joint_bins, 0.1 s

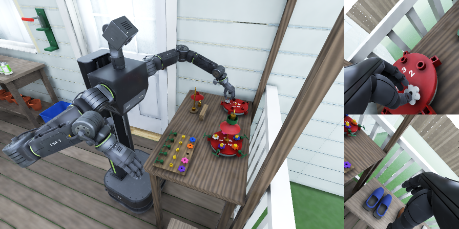R joints 142 98 -115 125 88 -81 19, 402 -379 249, 0 0 -100, 99 17 0, 81, tips 13 -10 103, 18 89 104, 3 90 105, -11 90 102, -24 88 86. L joints 106 78 -120 88 86 -37 12, 545 481 82, 3 0 -100, -100 1 -3, 12, tips 13 -27 104, 20 -52 105, 5 -52 105, -8 -34 56, -18 -33 50. Torso joints 676. Base. Camera 711 -630 774, -38 68 -62, 88 48 0

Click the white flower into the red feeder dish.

128 128 128 128 128 128 128 255 128 128 128 128 128 128 128 128 128 128 128 128 128 128 128 127 128 128 128 128 130 128 42 128 128 128 128 128 128 128 128 128 128 128 128 128 128 128 128 128 128 128
